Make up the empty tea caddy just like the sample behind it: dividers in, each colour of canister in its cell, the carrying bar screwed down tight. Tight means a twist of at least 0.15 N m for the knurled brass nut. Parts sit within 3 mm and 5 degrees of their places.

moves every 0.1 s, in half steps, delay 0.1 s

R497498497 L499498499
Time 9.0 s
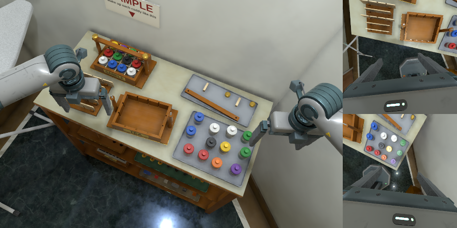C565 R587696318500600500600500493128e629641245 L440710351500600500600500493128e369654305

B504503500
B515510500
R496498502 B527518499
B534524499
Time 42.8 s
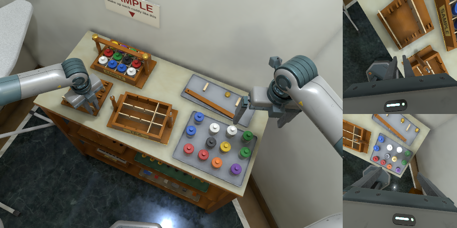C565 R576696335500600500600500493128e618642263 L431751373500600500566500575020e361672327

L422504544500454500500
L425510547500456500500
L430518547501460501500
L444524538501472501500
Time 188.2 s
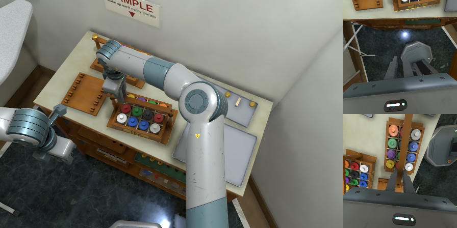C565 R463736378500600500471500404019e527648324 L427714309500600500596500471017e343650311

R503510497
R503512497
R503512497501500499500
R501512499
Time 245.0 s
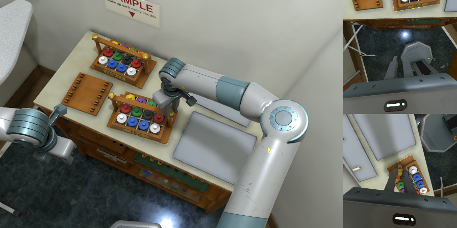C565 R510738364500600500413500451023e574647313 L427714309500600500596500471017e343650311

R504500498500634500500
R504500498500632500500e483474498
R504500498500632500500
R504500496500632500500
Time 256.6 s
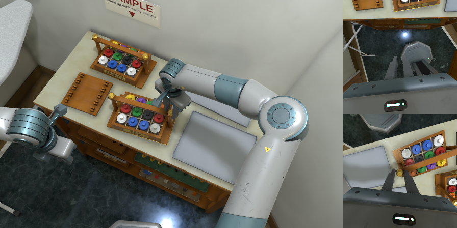C565 R510738363500600500424500565033e572643312 L427714309500600500596500471017e343650311

R501498499501368499500
R501498499501368499500
R500500497500368500500
R500500497500368500500e507526504
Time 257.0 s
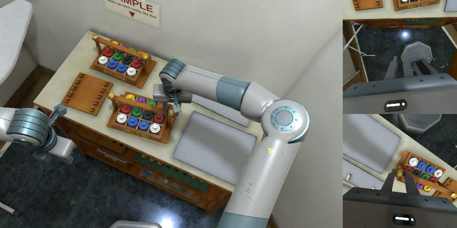C565 R510738363500600500400500493033e574647312 L427714309500600500596500471017e343650311

R501498499500368500500
R500498497500368500500
R500498497500368500500
R501498499500368500500e504522504
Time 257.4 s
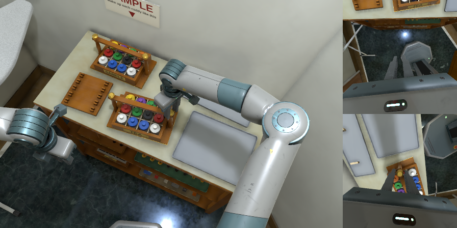C565 R510738363500600500435500424033e576651313 L427714309500600500596500471017e343650311

R501500499500368500500
R501498499500368500500
R500498497500368500500
R500498497500368500500e502520504
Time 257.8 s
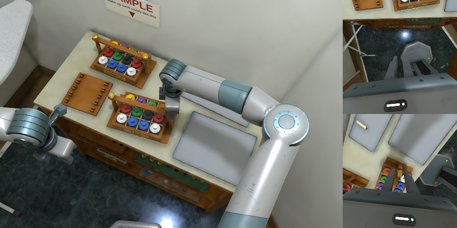C565 R510738363500600500507500400033e577655313 L427714309500600500596500471017e343650311

R500498497500368500500
R500498497500368500500
R500500497500378500500
R501498499500416500500e500512503
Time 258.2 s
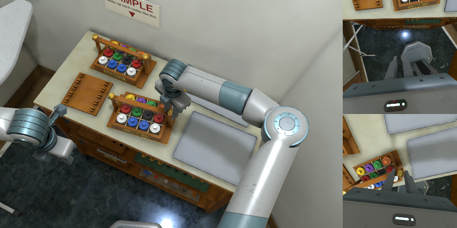C565 R510738363500600500576500435033e578658313 L427714309500600500596500471017e343650311

R501498499500456500500
hold
hold
hold
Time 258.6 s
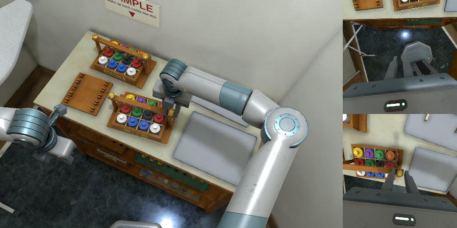C565 R510738363500600500594500467033e579659313 L427714309500600500596500471017e343650311

R500498497500500500467
hold
hold
hold
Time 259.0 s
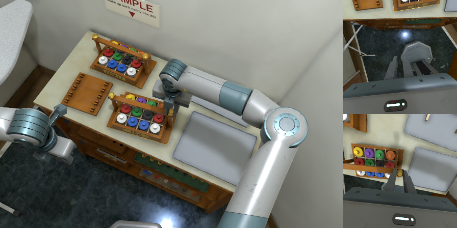C565 R510738363500600500594500467023e579659313 L427714310500600500596500471017e343650311

hold
R500498497500528500500
R500498497500570500500
R500498497500606500500e493488502
R500498497500624500500
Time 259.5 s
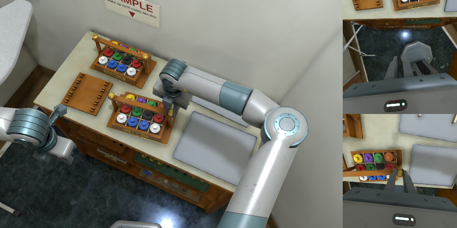C565 R510738363500600500579500439023e578658313 L427714309500600500596500471017e343650311

R500498497500630500500
R500498497500630500500e492484500
R500498497500630500500
R501498499500632500500
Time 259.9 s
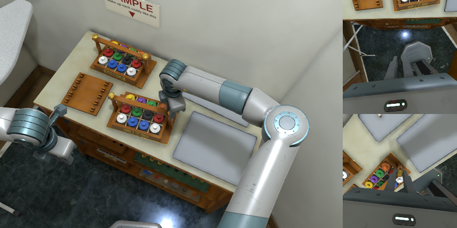C565 R510738363500600500524500403023e578656313 L427714309500600500596500471017e343650311

R501498499500632500500e492484500
R501498499500632500500
R501498499500632500500
R501498499500632500500e489480500
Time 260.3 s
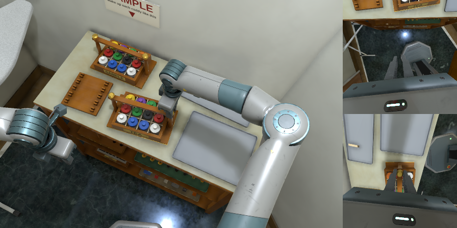C565 R510738363500600500449500414023e577653313 L427714309500600500596500471017e343650311

R501498499500632500500
R501498499500632500500
R501498499500632500500e486478500
R501498499500632500500
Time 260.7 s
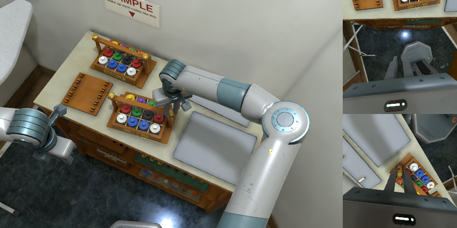C565 R510738363500600500403500476023e575649312 L427714309500600500596500471017e343650311

R501498499500630500500
R501498499500630500500e482474499
R501498499500632500500
R501498499500632500500
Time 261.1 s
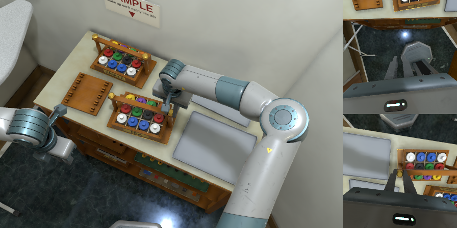C565 R510738363500600500414500550023e573645312 L427714309500600500596500471017e343650311

R501498499500632500500
R501498499500632500500e476470499
R501498499500632500500
R501498499500630500500
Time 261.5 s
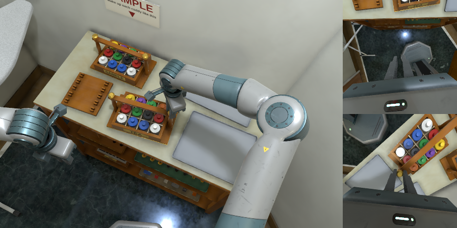C565 R510738363500600500475500597023e570639311 L427714309500600500596500471017e343650311

R501498499500604500500
R501498499500562500500
hold
hold
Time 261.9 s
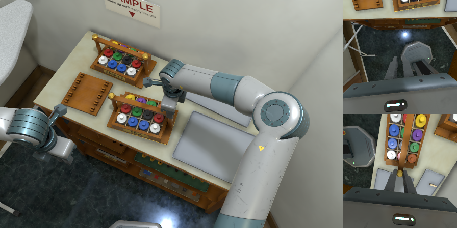C565 R510738363500600500530500595023e567634310 L427714309500600500596500471017e343650311

hold
hold
R501498499500500500510
hold
hold
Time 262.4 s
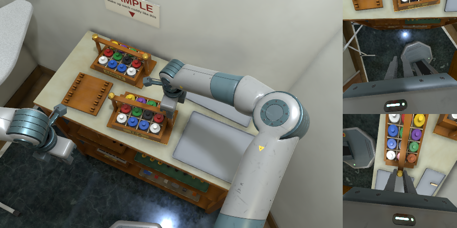C565 R510738363500600500530500595033e567634310 L427714309500600500596500471017e343650311

hold
R501498496500490500500
R500498497500452500500
R500498497500412500500
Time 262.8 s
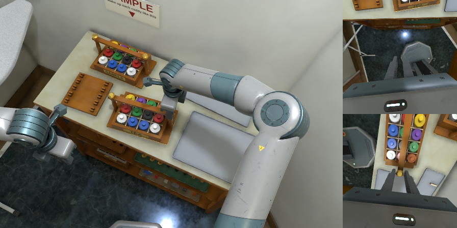C565 R510738363500600500527500596033e567634310 L427714309500600500596500471017e343650311

R501500499500384500500
R501500499501372499500e516532507
R501500499501368499500
R500498497500368500500
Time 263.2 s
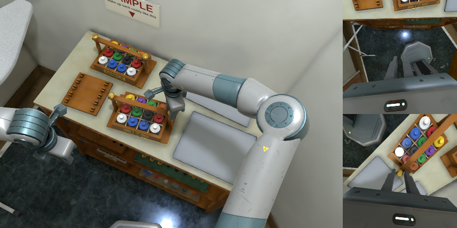C565 R510739363500600500461500592033e570639311 L427714310500600500596500471017e343650311

R500498497500368500500
R500498497500368500500
R501498499501368501500e511528505
R503498497500368500500
